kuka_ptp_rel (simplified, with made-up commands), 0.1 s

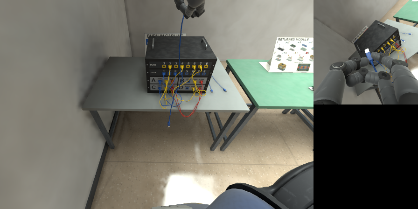R joints 158 39 -121 136 -79 -8 -29, 679 -255 1462, 80 -21 -56, -57 -53 -62, 0, tips 0 -2 167, 15 24 178, -15 -25 119. Torso joints 755. Base. Head -14 46. Camera 132 -25 1571, 67 -16 -72, -24 -97 0

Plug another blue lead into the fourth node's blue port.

; hold
